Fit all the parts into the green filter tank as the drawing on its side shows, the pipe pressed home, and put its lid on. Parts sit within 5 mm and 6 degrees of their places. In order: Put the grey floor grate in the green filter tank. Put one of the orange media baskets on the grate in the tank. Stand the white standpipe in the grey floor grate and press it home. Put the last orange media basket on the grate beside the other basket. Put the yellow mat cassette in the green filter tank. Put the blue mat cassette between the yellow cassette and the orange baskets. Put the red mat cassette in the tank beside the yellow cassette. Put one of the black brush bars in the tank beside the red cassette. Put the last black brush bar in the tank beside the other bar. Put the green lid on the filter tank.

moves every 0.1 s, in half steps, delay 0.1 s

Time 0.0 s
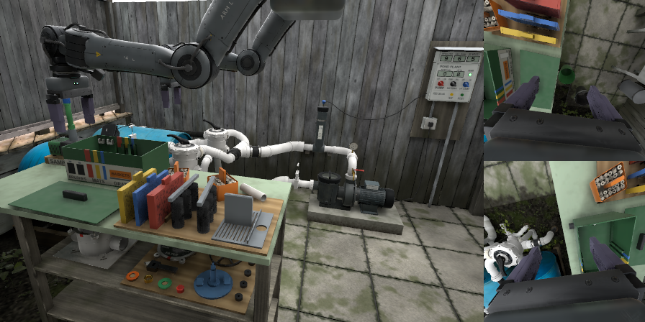C520 R423556577500600500474500403094e509508548 L388550446500600500474500403094e475507427

hold
L499500498
L496498491497502503500
L491498480494504507500
L486498469490508511500
L481496458485512516500
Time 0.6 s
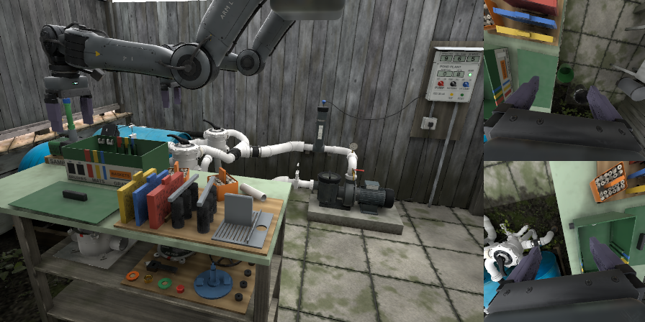C520 R423556577500600500474500403094e509508548 L387550444497600498473497404094e475507425

L478494448482514517500
L478492442478520519500
L480492441477526522500
L485494443474530521500
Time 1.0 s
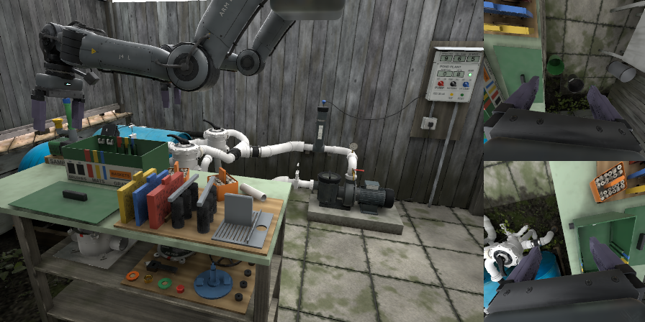C520 R423556577500600500474500403094e509508548 L382548433484598485463480409094e476508414

L491496447472534520500
L500500452468540517500
L511508457468546512500
L525518464470550507500
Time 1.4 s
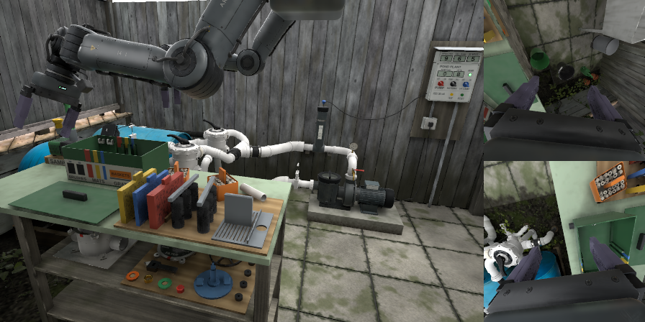C520 R423556577500600500474500403094e509508548 L380547421464589472446455429094e479507396

L542530467470554501500e523470401
L559542471472554495500e521460402
L575550468473554488500e526456407
L592558466474554481500e527452415
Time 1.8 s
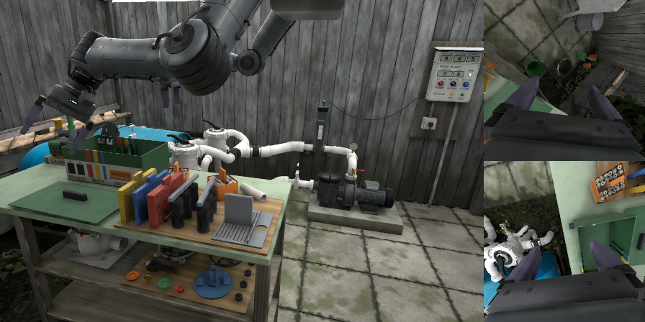C520 R423556577500600500474500403094e509508548 L389554414450581469426442467094e484501374

L610564461476552476500e525446420
L622564453479548472500e524442427
L629560445481544467500e523442435
L633552439482538466500e519440445
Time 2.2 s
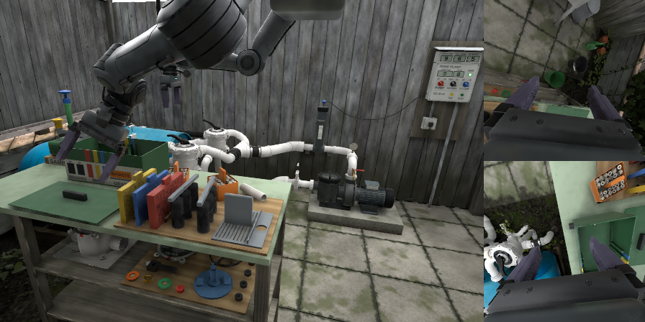C520 R423556577500600500474500403094e509508548 L413567405452584474412453510094e489489356

L632544437484532465500e516444453
L627534437487528466500e515446460
L616522440490522469500e512450468
L600514445492518473500e510456473
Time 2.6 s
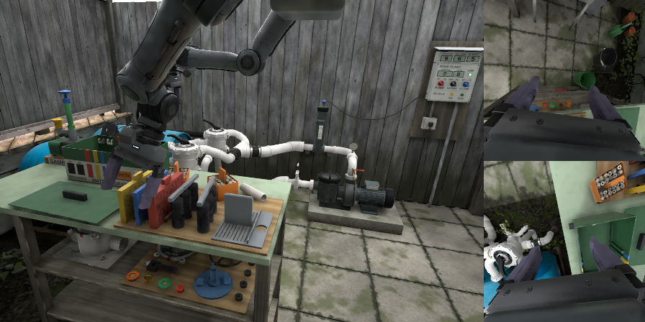C520 R423556577500600500474500403094e509508548 L442577391468591473410479538094e493476345

L580508454492514477500e505466482
L559502466494508483500
L539500480497506488500
L519502489
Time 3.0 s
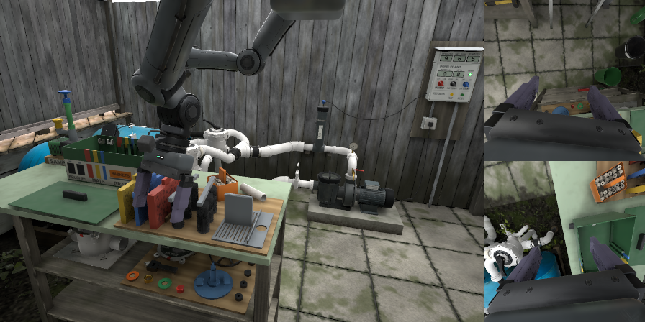C520 R423556577500600500474500403094e509507548 L461579381481594471413497549094e495467340

L505502496499500498500
hold
hold
hold
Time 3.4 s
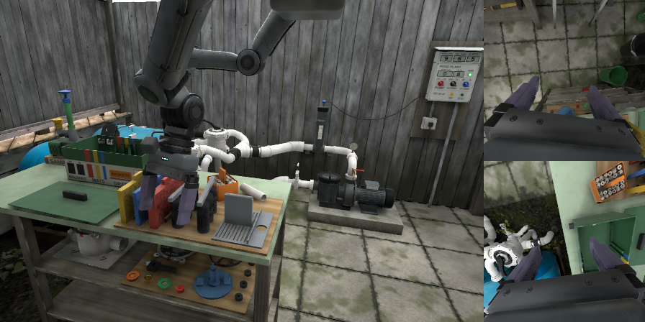C520 R423556577500600500474500403094e509507548 L463579380483594470413500550094e495466340

B499500498
B496500493
B491499485
L503500501 B487499477
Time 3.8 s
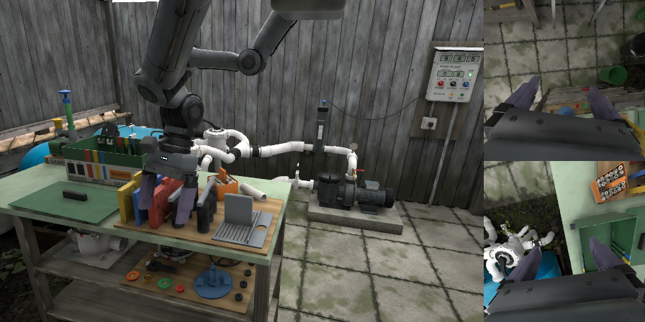C520 R426556578500600500473500404094e510507548 L463579380482594471414500551094e495466340

B482499469
B478499462
B474499455
B470499448
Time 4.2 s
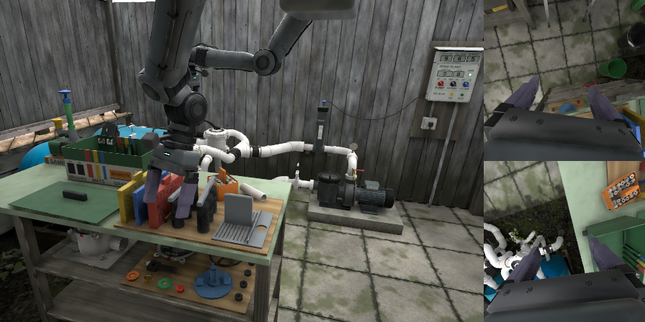C520 R445556588500600500463500407094e525507550 L462579388480594473420500560094e490466344

B467499443
B464500438
B461500432
B458500428
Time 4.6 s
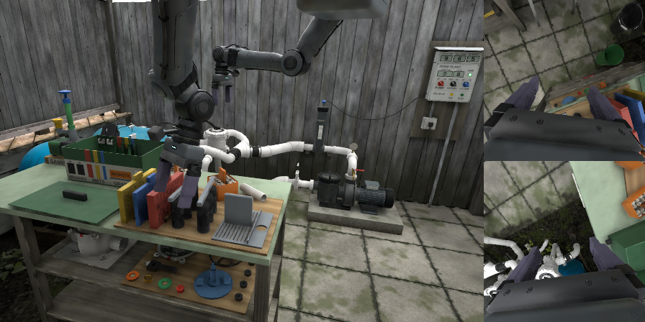C520 R482556600500600500447500415094e552508548 L463579400475594477432500573094e483466352

B456499424
B455500422
B454500420
B454500419
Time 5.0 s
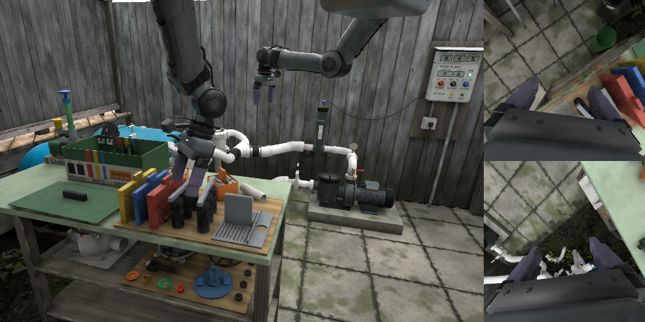C520 R533556606500600500429500430094e588508539 L467579416470594483451500587094e475467364

B453500418
B453500418
B454500420
B455500421
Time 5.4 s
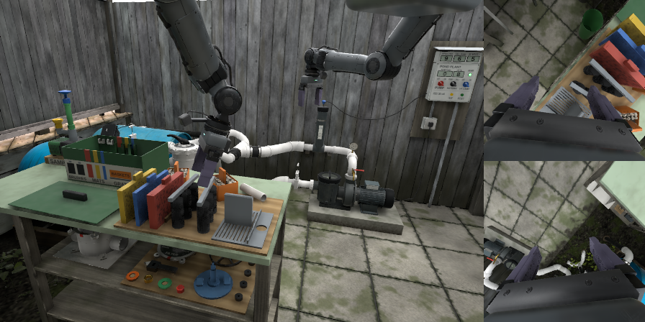C520 R587556598500600500413500450094e623508520 L475579431467594491474500597094e470467379

B456500424
B458500427
B461499431
B463499436
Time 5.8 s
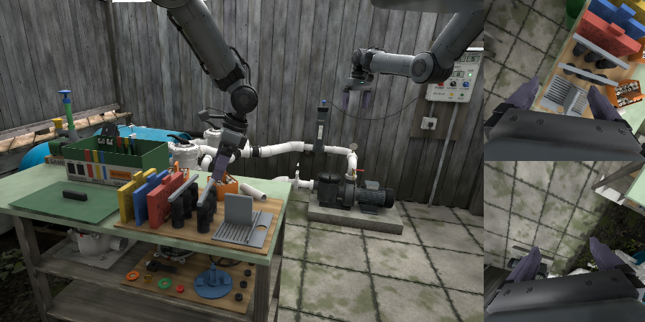C520 R633556580500600500404500471094e651508495 L486579443466594499497500600094e469467393

B466499442
B470500447
B474499454
B477499461
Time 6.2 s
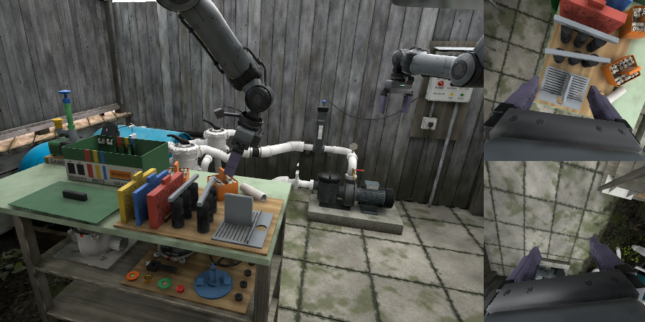C520 R664556559500600500401500488094e668508471 L496579450466594505515500599094e470467405

B481499467
B486499474
B490499483
B494500491
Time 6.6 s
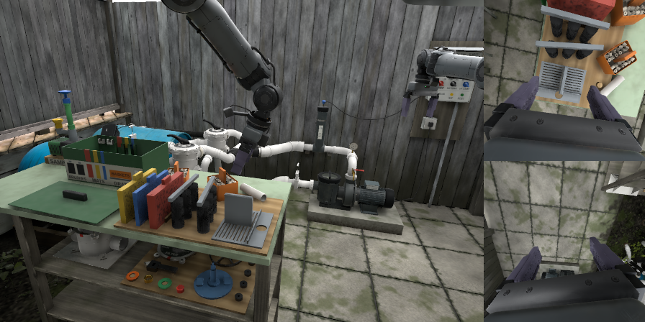C520 R680556546500600500400500498094e676508457 L502579453467594508524500597094e472466411

hold
hold
hold
L500500500
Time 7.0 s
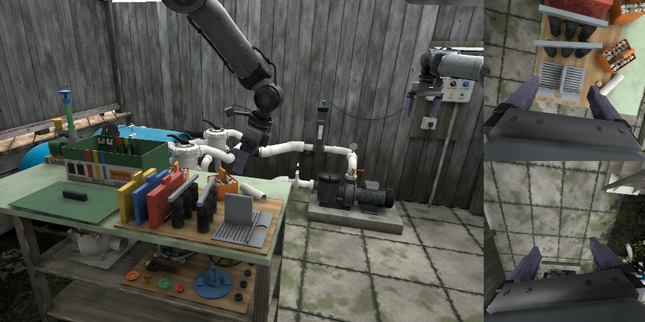C520 R681556545500600500400500499094e677508454 L502579453467594509525500597094e472466412

hold
hold
L500518500500500500460
L502540499500500500460
L504562500500502500460
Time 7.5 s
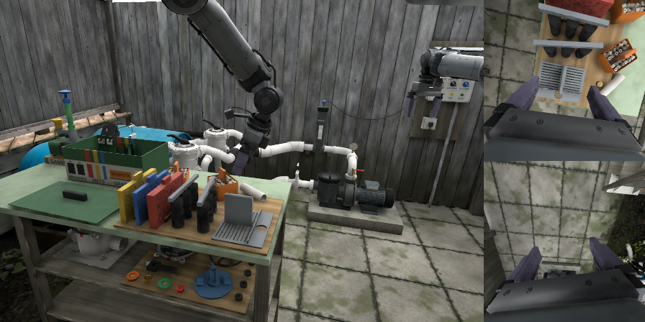C520 R681556545500600500400500499094e677507454 L502582453467594508525500597094e473467412

L504572500
L504564500500500500460
L503546501500500500462
L501524502
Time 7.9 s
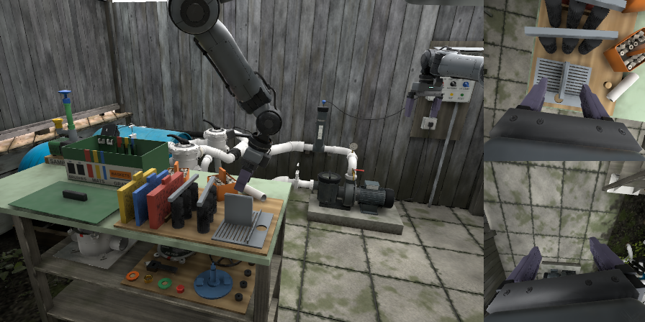C520 R681556545500600500400500499094e677508454 L503596453467594508525501597057e477476411

L500508500
hold
hold
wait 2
L500512500
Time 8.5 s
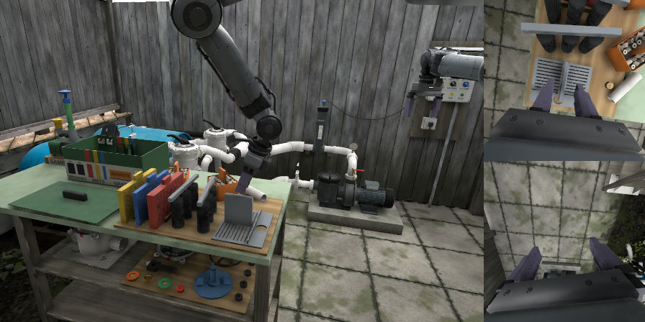C520 R681556545500600500400500499094e677507454 L503598453467594508525500597041e478478411

L500526500
L500536500
L500540500502502499467
L501536497
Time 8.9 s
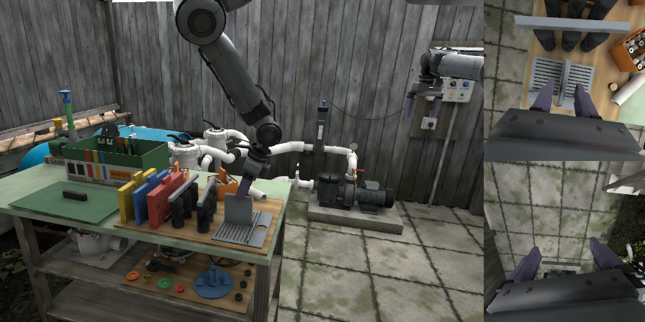C520 R681556545500600500400500499094e677507454 L503604453467594509525500597041e480481412

L501528497500500500500
L500516500
hold
hold
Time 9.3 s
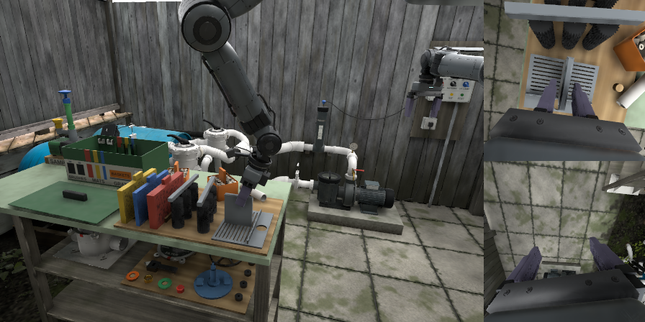C520 R681556545500600500400500499094e677507454 L503609453467594509526500597025e482485412

L500500500
hold
hold
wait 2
L500482500
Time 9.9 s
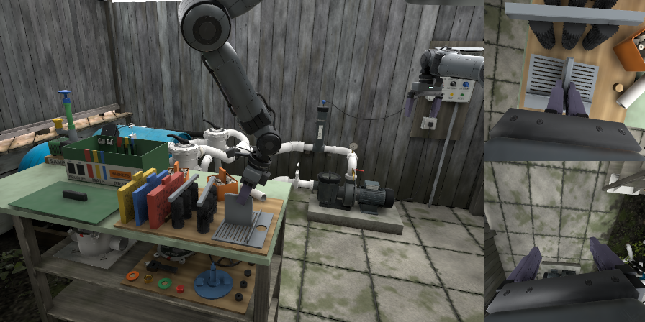C520 R681556545500600500400500499094e677507454 L503609453467594509526500597012e482485412

L500458500
L498432501
L497414499
L497404497
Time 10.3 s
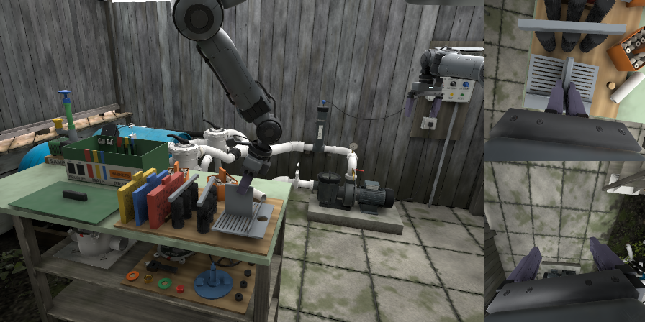C520 R681556545500600500400500499094e677508454 L503598453467594509526500597012e479479411

L491400495
L479406483
L465416467
L449436451500492500500
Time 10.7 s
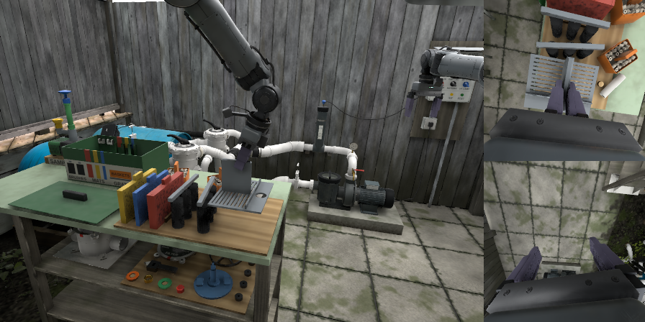C520 R681556545500600500400500499094e677507454 L500577450467594509526500597012e471464410

L437456439500482500500
L430476433500480500500
L427490432500482500500
L424498429498484501500
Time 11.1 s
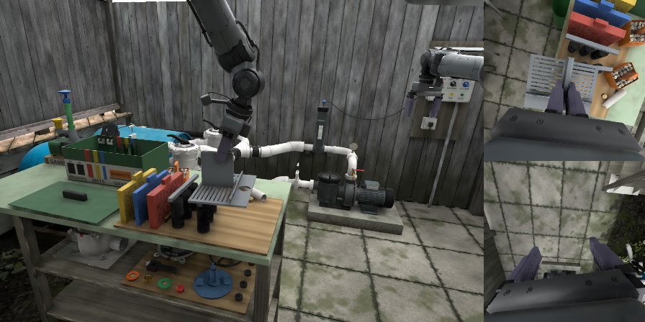C520 R681556545500600500400500499094e677507454 L486568437467594505514499599012e467442410

L424498429498486501500
L425498429500486500500
L425498429500486500500
L425500429498484501500
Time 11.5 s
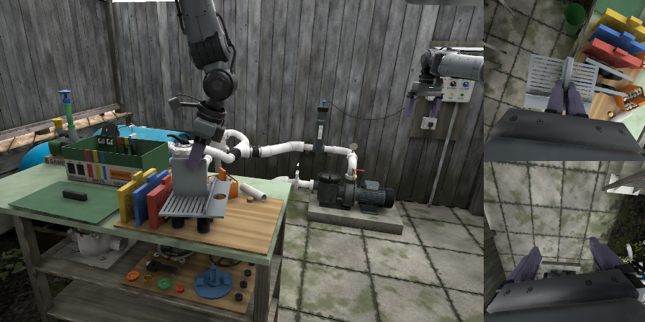C520 R681556545500600500400500499094e677507454 L469568421466594501503500600012e467430411

L426498430499484503500
L428498430500486500500
L426498430500486500500
L429498431498486501500
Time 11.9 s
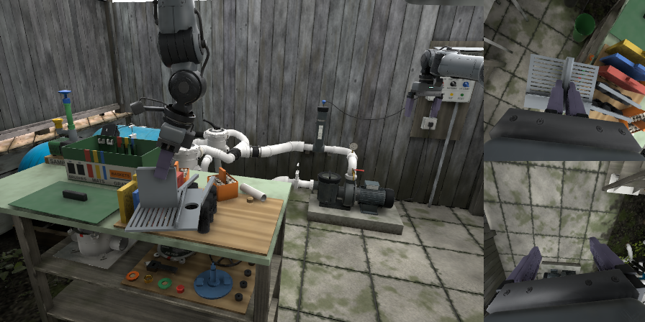C520 R681556545500600500400500499094e677507454 L453568405467594497491500600012e467426412

L435500435498486501500
L448500449500488500500
L463498467501492502500
L482498484
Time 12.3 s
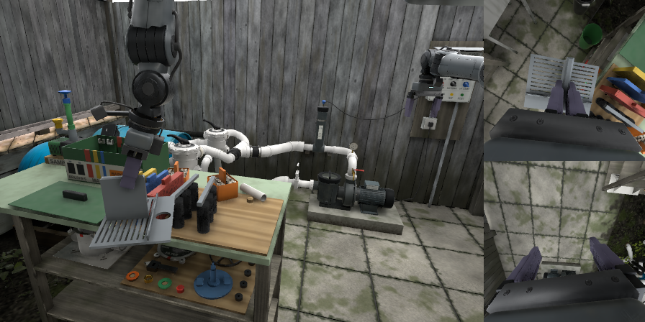C520 R681556545500600500400500499094e677507454 L440568393467594494482500598012e467427411

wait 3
L500498500
hold
B502502499
B506507495
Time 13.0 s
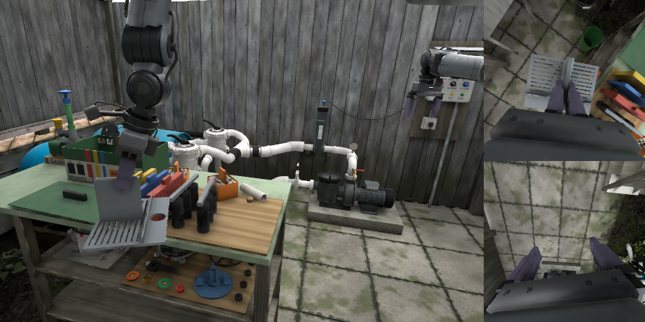C520 R681556545500600500400500499094e677507454 L438568392466594494481500598012e467428411

B511514489
B517522483
B524528478
B529534473
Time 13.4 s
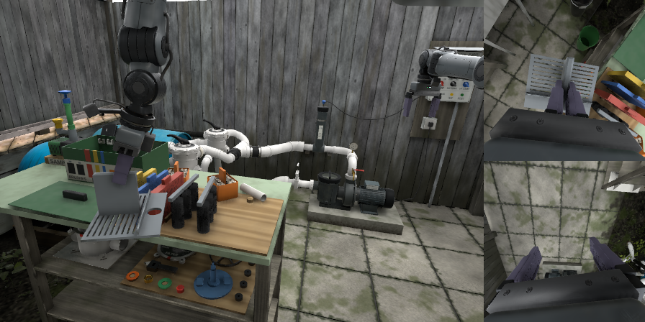C520 R680556547500600500400500502094e673508457 L433568401466594495484500599012e462428420

B533539469
B537544465
B541547462
B543549460
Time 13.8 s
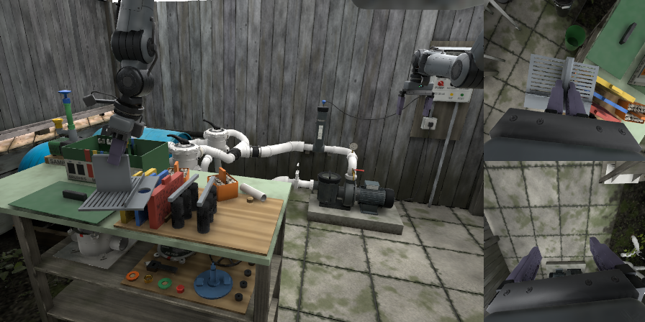C520 R677556554500600500401500511094e661508465 L417568433466594498493500600012e447428448

B544551459
B544551459
B543551460
B542549462
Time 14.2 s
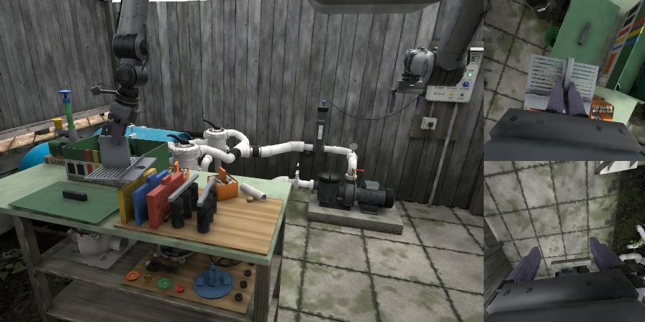C520 R673556565500600500403500523094e647508478 L401568477466594502506500600012e433428488

B540546463
B536542466
B532537470
B527532474
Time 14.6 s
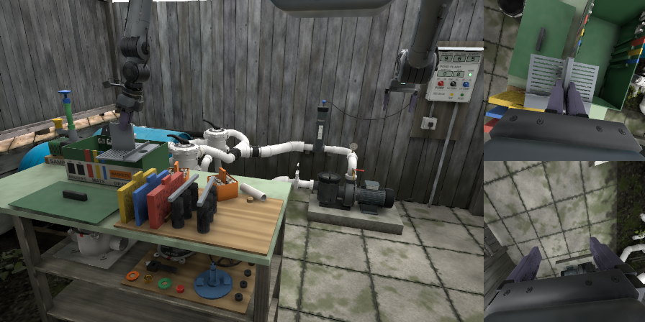C520 R672556575500600500406500534094e636508492 L391568519466594506517500599012e424428526

B522526479
B516520485
B510513490
B504505495
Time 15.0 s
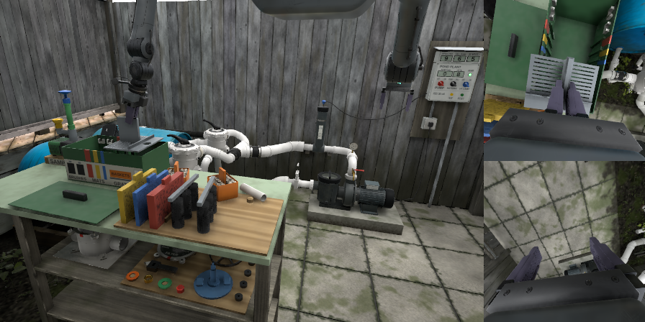C520 R671556581500600500409500540094e630508500 L387568543467594508524500597012e421428548

hold
hold
hold
hold
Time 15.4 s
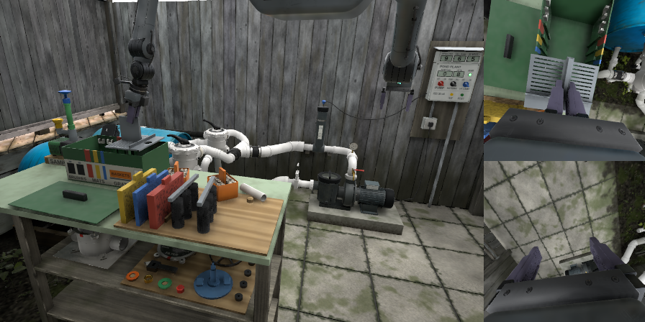C520 R672556581500600500409500541094e629507501 L387568545467594508524500597012e421428551

hold
L503512507
L506524513500502500500
L506530508
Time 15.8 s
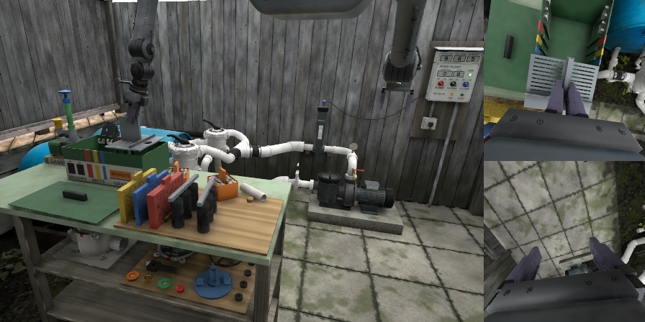C520 R671556581500600500409500541094e629507501 L387569546467594509524500597012e421429550

L502530505
L501536502
L500542500
L500548500
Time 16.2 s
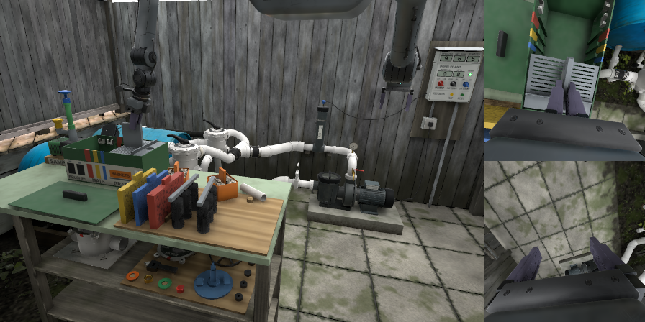C520 R671556581500600500409500541094e629507501 L388577548467594509525500597012e419436548

L500554500
L500564500
L500574500
L502574499
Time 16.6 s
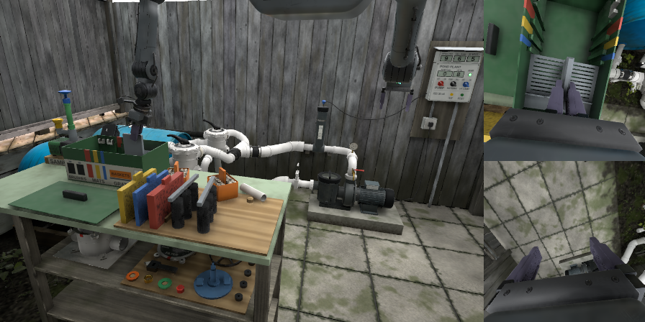C520 R671556581500600500409500541094e629507501 L388589548467594509525500597012e418448544

L501564502
L498546501500500500500
L500530500
L500514500
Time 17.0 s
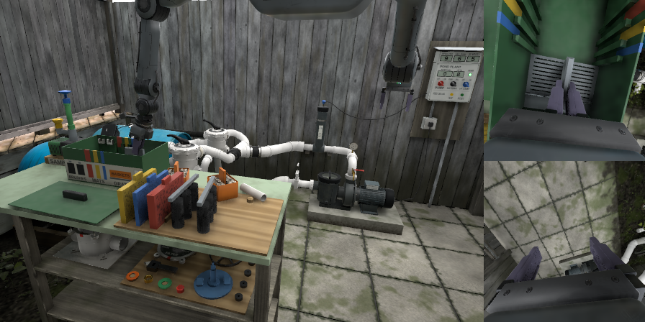C520 R672556581500600500409500541094e629507501 L388604547467594509525500597012e420463540

L500504500
hold
hold
L500502500500500500510
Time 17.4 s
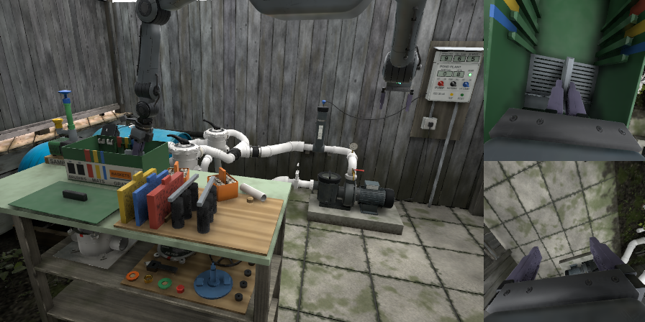C520 R671556581500600500409500541094e629507501 L388606548467594509525500597012e421465539

L500502500500500500508
hold
hold
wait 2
L500496500
